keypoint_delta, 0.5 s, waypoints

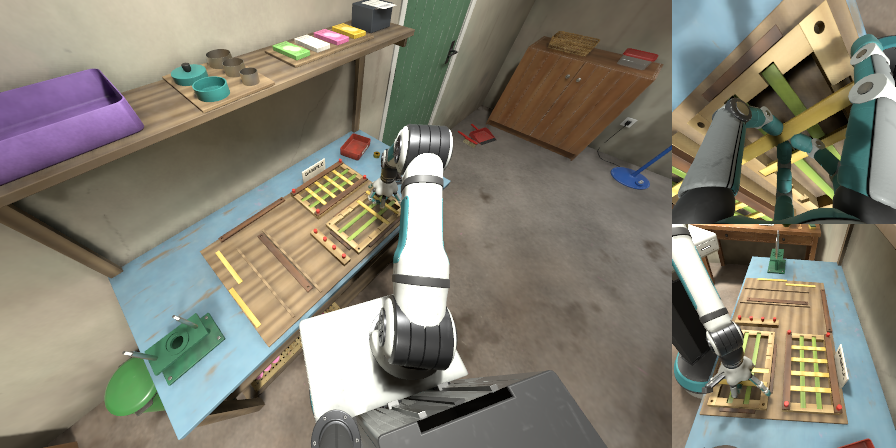R 212 831 713, 0 100 0, -72 0 -69, 16, tips 0 -16 132, 102 -33 138, 9 13 132, -9 13 132, -101 -33 138. Base. Camera 881, 0 82 58, 100 0 0

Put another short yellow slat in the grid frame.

R498511497497500496504500502t500501499i500500500m500499499r500499500l500500500
